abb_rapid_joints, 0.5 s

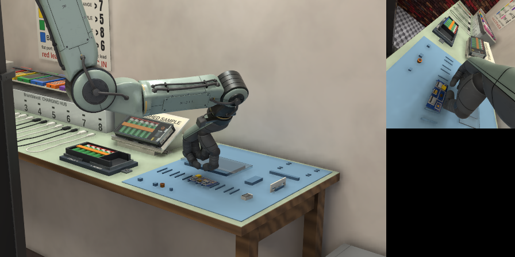R joints -36 9 82 33 -97 -109, 351 325 27, 12 5 -99, -82 57 -7, 4, tips 22 40 129, 24 73 131, 8 52 90, -13 49 80. Torso joints 800. Camera 739 -1201 596, -25 93 -28, 96 26 0
MoveAbsJ [-36.2,8.8,82.4,33.1,-96.6,-109.3], vmax, fine, tool0;
g_MoveTo 3.8;
Set_thumb [22.2,39.8,128.6];
Set_index [23.8,73.2,130.7];
Set_middle [8.1,52.2,89.7];
Set_ring [-13.3,48.7,80.0];
Set_torso [800.1];

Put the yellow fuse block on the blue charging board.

MoveAbsJ [-34.1,11.1,74.4,36.6,-97.7,-107.0], vmax, fine, tool0;
Set_thumb [22.4,40.0,128.9];
Set_index [23.6,72.9,130.5];
Set_middle [8.1,52.1,89.5];
Set_ring [-13.3,48.7,80.1];
